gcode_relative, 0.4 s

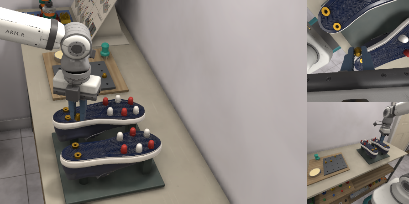R 412 -36 977, 1 1 -100, 89 -46 1, 15. Base. Camera 281 -868 1663, 30 74 -60, 95 -31 10

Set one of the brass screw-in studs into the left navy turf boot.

G91 G1 X-15.0 Y-45.1 Z-6.3 A-0.1 B0.3 C6.1 S0.2
